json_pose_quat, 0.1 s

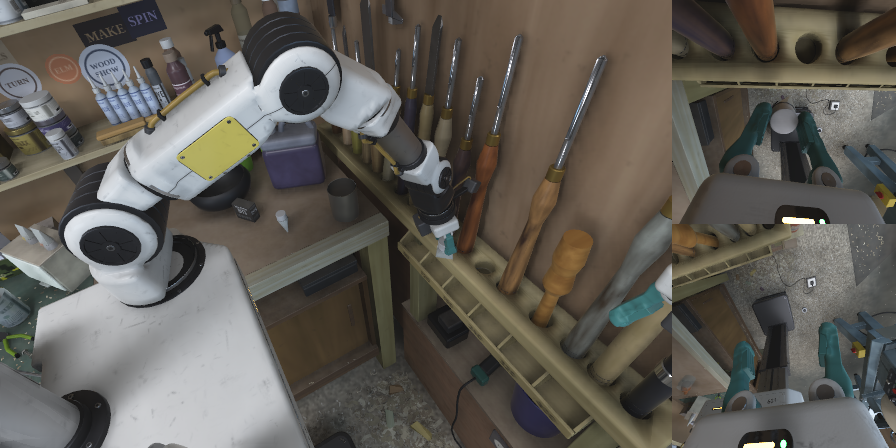R 456 -235 432, 0 0 -100, 0 -100 0, 72. L 545 140 166, 23 -5 -97, -23 -97 0, 27. Camera 189 -251 748, 23 68 -70, 88 -45 -15
{"right": {"position": [0.456, -0.235, 0.432], "rotation": [0.001, 1.000, 0.000, -0.001], "gripper": 0.072}, "left": {"position": [0.545, 0.140, 0.166], "rotation": [0.013, 0.986, -0.113, 0.118], "gripper": 0.027}}

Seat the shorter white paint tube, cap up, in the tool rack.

{"left": {"position": [0.584, 0.109, 0.166], "rotation": [0.010, 0.989, -0.084, 0.120], "gripper": 0.018}}
